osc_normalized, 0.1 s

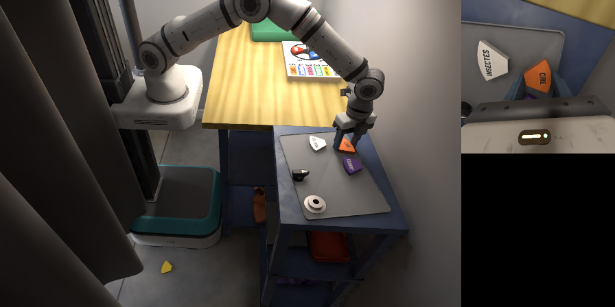R 691 -231 883, 0 0 -100, 94 34 0, 54. Base. Camera 365 -912 1517, -5 70 -72, 100 6 0

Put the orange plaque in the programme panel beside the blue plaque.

[0.000, 0.000, 0.000, 0.000, 0.000, 0.000, 0.16, 0.000, 0.000, 0.000]
